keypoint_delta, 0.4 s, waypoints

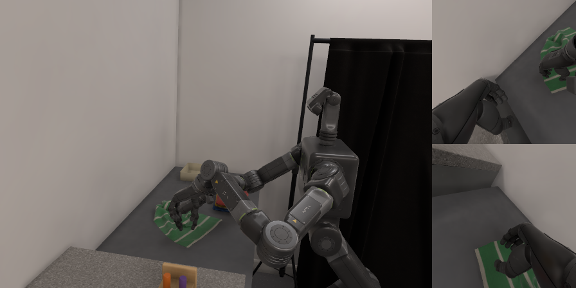R -88 689 1170, 0 100 0, -100 0 -10, 35, tips 15 22 124, 21 72 126, 4 71 125, -13 72 122, -28 74 109. L -80 534 979, 0 100 0, 94 0 -34, 35, tips 15 -22 124, 21 -71 125, 4 -72 125, -12 -72 121, -28 -74 109. Base. Camera 760, 1 26 97, 100 -6 0

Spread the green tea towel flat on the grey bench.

R579478638502500485495500518t500500500i500500500m500500500r500500500l501501500 L487575578492499494507499505t500500500i500501500m499500500r500500500l500499500
